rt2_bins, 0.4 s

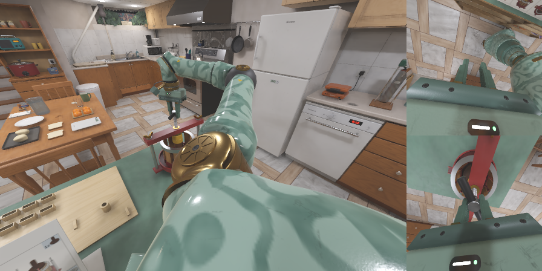R 227 -681 293, 0 0 -100, 95 -31 0, 23. L 375 263 350, 0 0 -100, -66 -75 0, 26. Base. Head -86 35. Camera 54 -88 596, 6 -82 -57, -100 -7 0

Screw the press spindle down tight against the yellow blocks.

0 127 128 128 128 128 97 255 128 128 128 128 128 128 194 128 128 128 128 128
